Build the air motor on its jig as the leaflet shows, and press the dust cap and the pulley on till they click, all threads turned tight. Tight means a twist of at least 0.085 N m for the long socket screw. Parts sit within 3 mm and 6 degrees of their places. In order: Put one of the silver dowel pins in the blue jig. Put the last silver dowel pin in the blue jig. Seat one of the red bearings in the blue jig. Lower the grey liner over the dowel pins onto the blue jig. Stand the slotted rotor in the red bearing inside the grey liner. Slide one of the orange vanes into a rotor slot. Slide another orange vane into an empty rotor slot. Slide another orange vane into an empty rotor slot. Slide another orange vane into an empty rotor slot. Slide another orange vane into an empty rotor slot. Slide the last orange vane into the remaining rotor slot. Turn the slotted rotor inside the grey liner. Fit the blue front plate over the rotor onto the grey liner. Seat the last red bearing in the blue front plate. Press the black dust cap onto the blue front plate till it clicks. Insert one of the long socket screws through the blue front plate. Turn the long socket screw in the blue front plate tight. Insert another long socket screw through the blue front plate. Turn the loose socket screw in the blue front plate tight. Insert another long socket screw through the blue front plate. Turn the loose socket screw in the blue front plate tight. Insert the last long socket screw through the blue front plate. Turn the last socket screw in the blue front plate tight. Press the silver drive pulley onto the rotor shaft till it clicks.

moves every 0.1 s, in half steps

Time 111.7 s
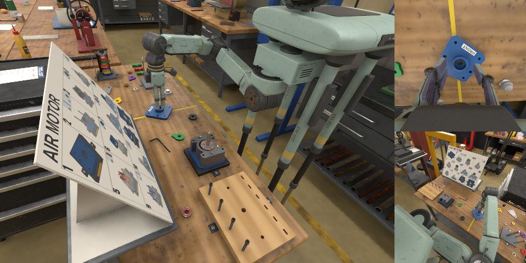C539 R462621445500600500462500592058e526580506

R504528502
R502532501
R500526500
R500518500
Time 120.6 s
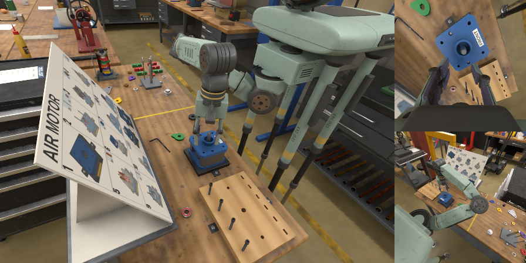C539 R512604366501600500600499501048e489566452

R479522424500394500500e475524419
R480522426500396500500e485510429
R479522424499394502500e491506432
R478520425499396502500e491516432
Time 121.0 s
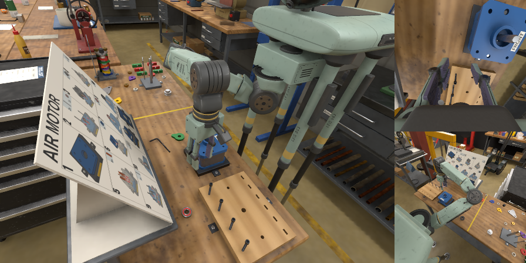C539 R507609350501600500572499569048e485570436

R479522424499394502500e497506433
R478522425497396501500e499510438
R478520425497398501500e501510437
R479522428497398501500e505506439
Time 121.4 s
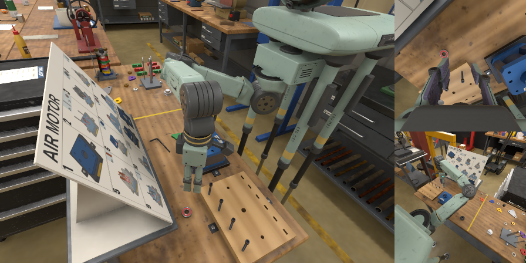C539 R503613334501600501505499600048e484572422

R480524431499402502500e506510437
R482530443499420502500
R489544460499446502500
R494546481497474501500
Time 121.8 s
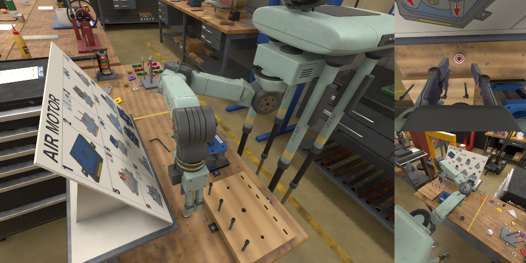C539 R500620324500600501456499590048e485576411

R497534494497490501500
R498520499
R500508500
hold
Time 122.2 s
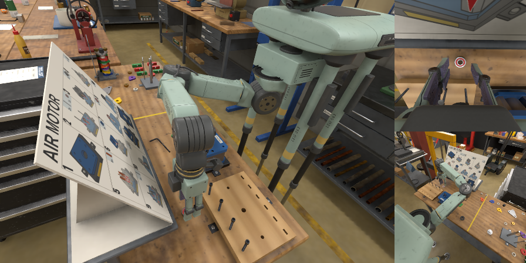C539 R500624324500600500454500589048e484579411

hold
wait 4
R500508500500500500496
R500518500
R498530499
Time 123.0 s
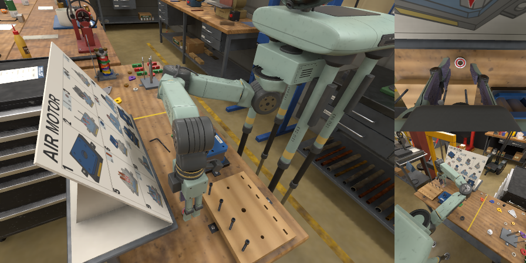C539 R500626324500600500455500589044e484580411

R497534501
R499528502
R500518500
hold
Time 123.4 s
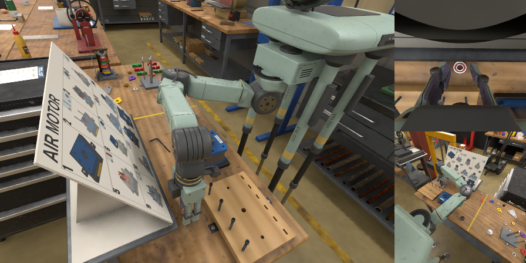C539 R500631324500600500455500589044e483583412

hold
hold
R500500500500500500460
R500500500500500500460
